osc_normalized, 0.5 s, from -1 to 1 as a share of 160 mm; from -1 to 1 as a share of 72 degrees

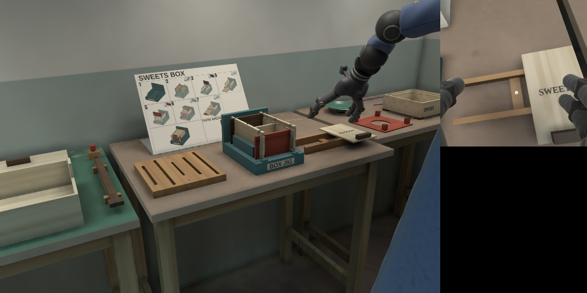R 889 -515 112, 57 0 -82, -20 -97 -14, 133, tips 0 -79 177, 15 76 178, -15 76 178. Base. Camera -27 364 467, 84 -40 -35, -44 -89 -4

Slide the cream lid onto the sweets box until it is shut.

[-0.031, -0.411, -0.201, -0.162, -0.117, 0.186, -0.74, 0.000, 0.000, 0.000, 0.000, 0.000, 0.000, 0.000, 0.000, 0.000, 0.000, 0.000, 0.000]
